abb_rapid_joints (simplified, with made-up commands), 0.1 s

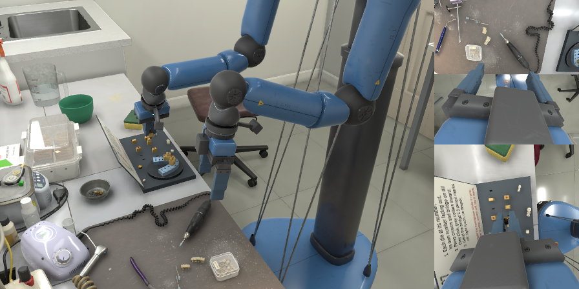R joints -6 9 85 -25 -95 92, 492 -263 84, 2 -42 -91, -100 -4 0, 13. L joints -8 4 109 0 -102 -3, 482 157 164, 17 -3 -98, -19 -98 0, 94. Torso joints 754. Base. Camera 795 811 716, -38 -76 -53, -89 45 -1
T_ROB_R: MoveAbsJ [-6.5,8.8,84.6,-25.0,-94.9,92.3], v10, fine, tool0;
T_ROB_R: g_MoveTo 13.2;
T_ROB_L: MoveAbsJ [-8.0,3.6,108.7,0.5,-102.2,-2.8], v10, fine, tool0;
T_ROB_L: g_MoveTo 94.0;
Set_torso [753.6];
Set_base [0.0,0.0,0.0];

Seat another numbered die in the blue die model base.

T_ROB_R: MoveAbsJ [-9.1,6.0,90.1,-25.2,-93.3,82.2], v300, fine, tool0;
T_ROB_R: g_MoveTo 8.7;
T_ROB_L: MoveAbsJ [-8.0,3.5,108.8,0.4,-102.2,-2.8], v10, fine, tool0;
Set_base [0.1,0.1,0.0];
